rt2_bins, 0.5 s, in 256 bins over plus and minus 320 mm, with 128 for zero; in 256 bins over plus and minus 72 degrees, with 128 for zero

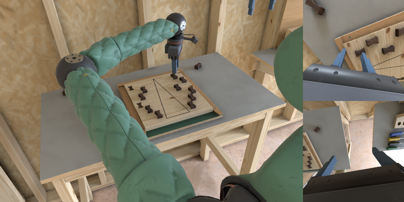R 743 -543 279, 0 0 -100, 0 -100 0, 110. L 821 -149 68, 0 0 -100, -76 65 0, 46. Camera -42 360 641, 73 -32 -61, -44 -90 -6

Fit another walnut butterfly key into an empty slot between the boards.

0 128 127 128 128 128 128 0 141 73 126 128 129 85 149
